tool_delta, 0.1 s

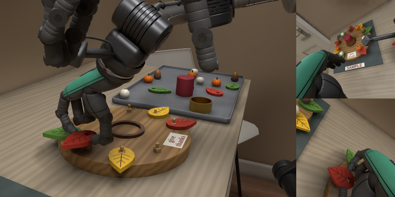R -90 242 473, 4 100 -2, -80 4 60, 22, tips 16 21 107, 17 71 107, 7 45 63, -10 42 56, -22 41 51. L -6 50 261, 0 100 0, 100 0 -7, 96, tips 15 12 123, 21 -106 124, 4 -106 125, -13 -107 122, -28 -104 102. Base. Camera 282, 2 32 95, 100 -6 0

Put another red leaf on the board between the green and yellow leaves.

R500499507500500500484t502512496i502489496m500500500r500501499l501500500 L500500500 B500500500
